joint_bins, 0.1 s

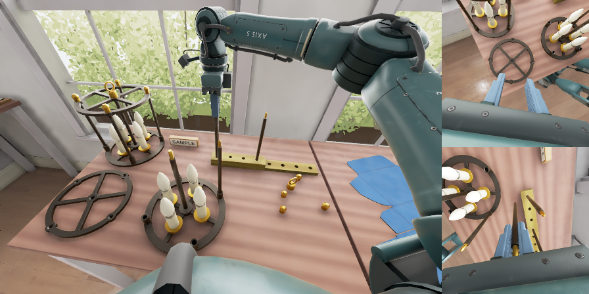R joints 110 18 -99 67 -72 95 -22, 547 -94 276, 0 -1 -100, 94 -33 1, 11. L joints 127 74 -102 81 -65 97 -43, 457 433 355, 23 -35 -91, -83 -56 1, 37. Torso joints 381. Base. Camera 112 -18 517, 74 -16 -66, -21 -98 0

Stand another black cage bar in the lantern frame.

127 117 130 122 129 128 134 18 128 128 128 128 128 128 128 86 128 128 128 128
